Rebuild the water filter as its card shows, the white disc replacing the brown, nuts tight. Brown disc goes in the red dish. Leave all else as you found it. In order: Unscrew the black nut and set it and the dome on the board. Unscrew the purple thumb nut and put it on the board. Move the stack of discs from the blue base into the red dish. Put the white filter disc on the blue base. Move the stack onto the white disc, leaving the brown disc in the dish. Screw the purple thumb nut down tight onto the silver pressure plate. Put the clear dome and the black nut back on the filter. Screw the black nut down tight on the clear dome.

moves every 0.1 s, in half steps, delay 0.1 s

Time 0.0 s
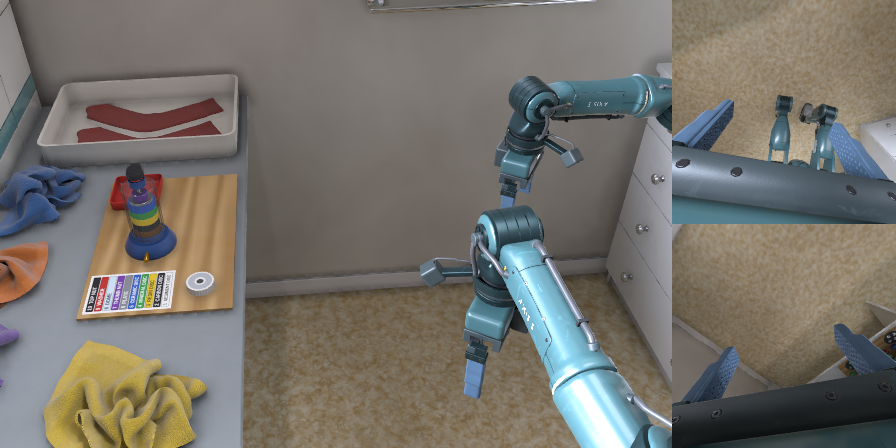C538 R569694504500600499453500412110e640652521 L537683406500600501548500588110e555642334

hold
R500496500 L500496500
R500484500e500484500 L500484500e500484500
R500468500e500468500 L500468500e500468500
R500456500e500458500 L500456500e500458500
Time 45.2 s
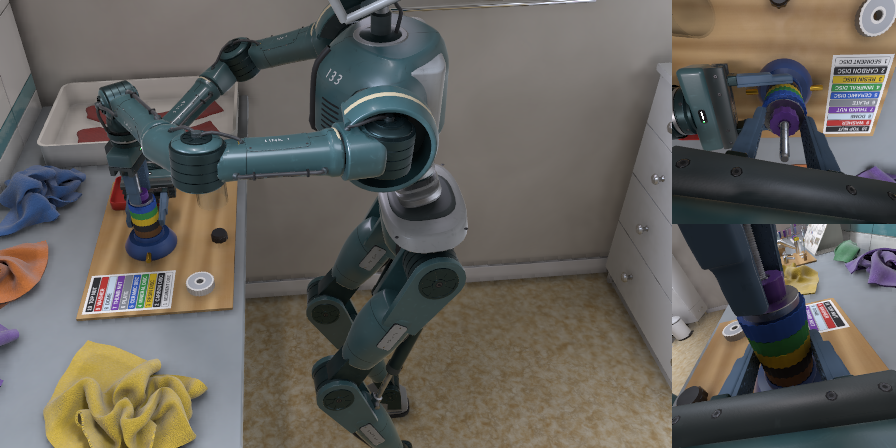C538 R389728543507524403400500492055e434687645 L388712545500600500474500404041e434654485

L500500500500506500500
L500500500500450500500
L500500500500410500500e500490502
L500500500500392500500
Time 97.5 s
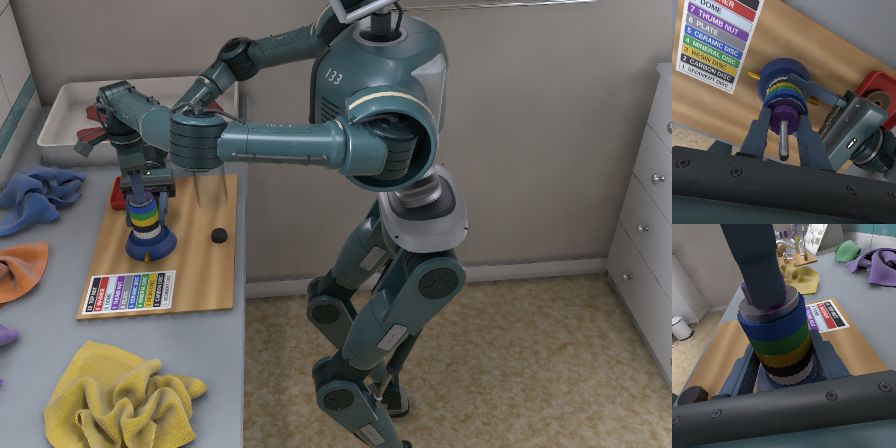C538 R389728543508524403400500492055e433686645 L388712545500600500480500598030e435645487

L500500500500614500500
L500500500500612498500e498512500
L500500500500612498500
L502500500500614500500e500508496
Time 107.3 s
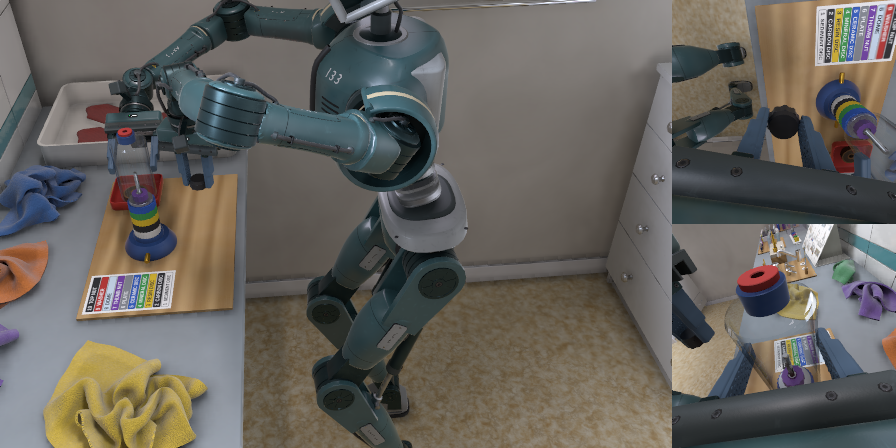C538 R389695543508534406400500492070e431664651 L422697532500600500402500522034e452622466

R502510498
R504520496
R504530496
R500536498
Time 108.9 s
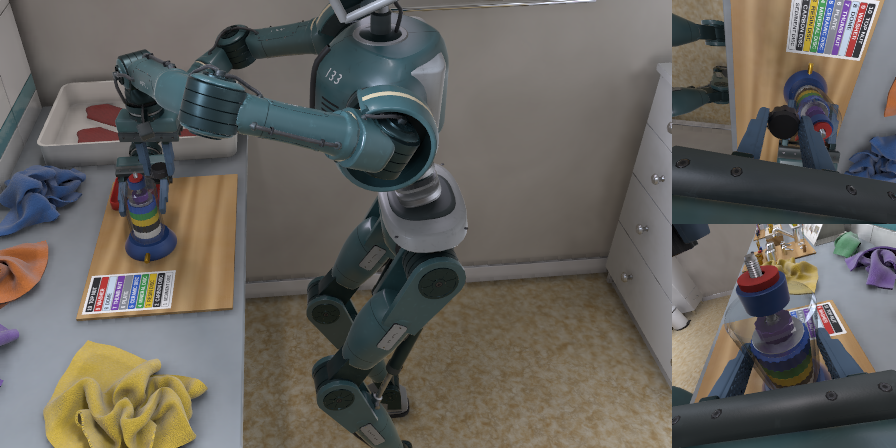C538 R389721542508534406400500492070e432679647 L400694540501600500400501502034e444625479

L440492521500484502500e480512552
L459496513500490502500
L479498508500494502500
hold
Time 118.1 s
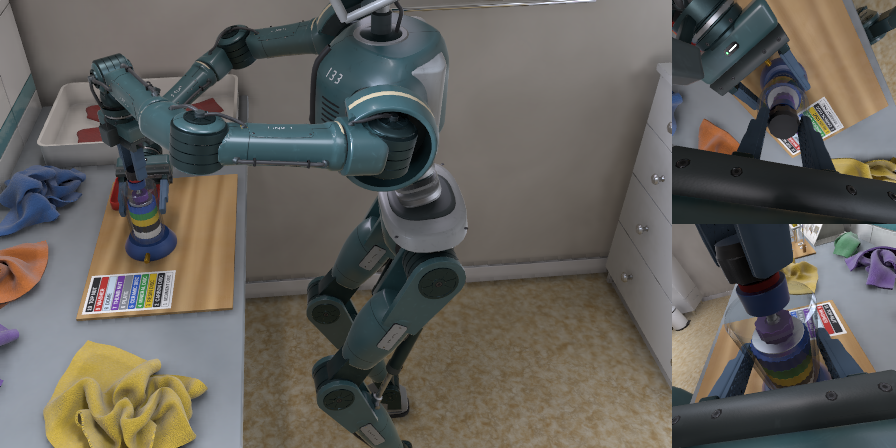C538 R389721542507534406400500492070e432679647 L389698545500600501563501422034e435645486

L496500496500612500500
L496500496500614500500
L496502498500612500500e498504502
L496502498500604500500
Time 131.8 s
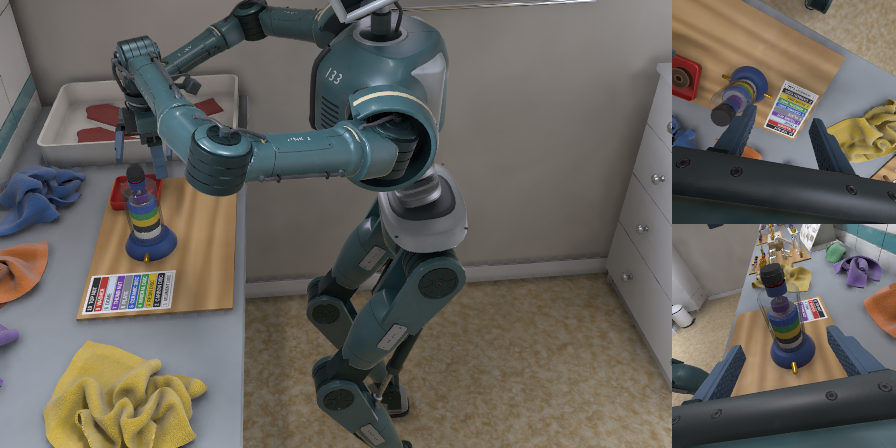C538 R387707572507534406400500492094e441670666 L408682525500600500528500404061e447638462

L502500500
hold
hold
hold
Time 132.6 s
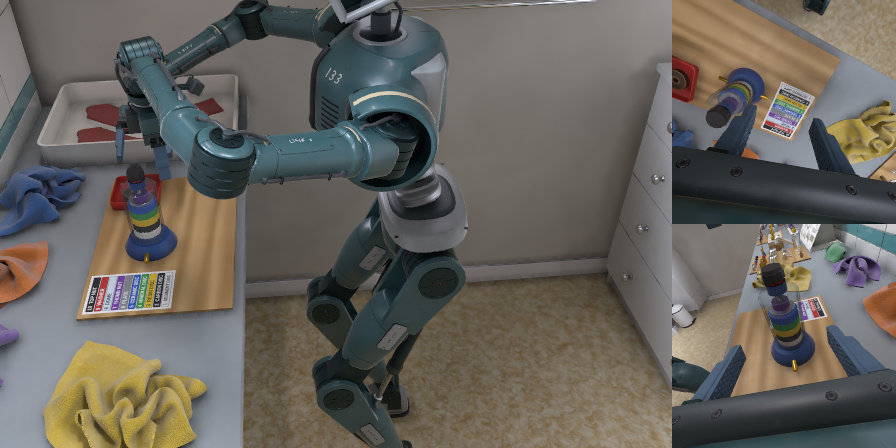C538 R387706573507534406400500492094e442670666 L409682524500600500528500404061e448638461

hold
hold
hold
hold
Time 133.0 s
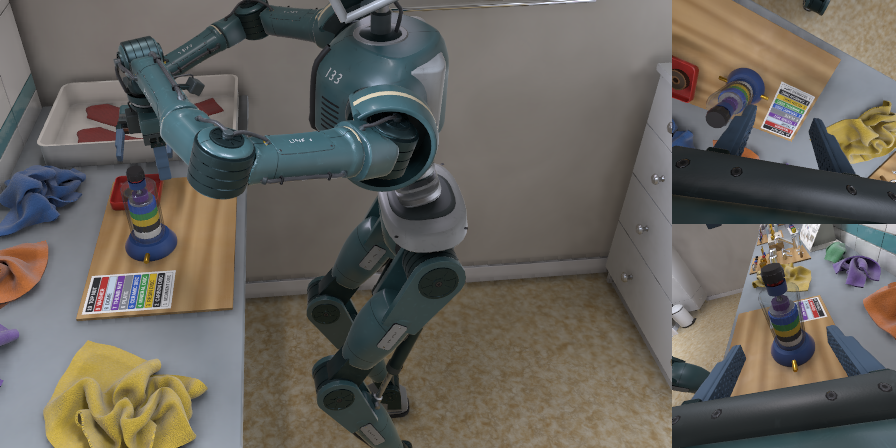C538 R387706573507534406400500492094e442670666 L409682524500600500528500404061e448638461

done
